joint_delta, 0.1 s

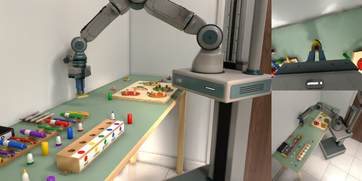R joints 42 57 21 81 -24 46 46, 586 -296 65, 0 0 -100, -86 -51 0, 11. Torso joints 535. Base. Camera 982 878 369, -50 -83 -24, -86 51 1

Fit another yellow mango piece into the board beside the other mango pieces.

R568440517596487472476489 B500500500
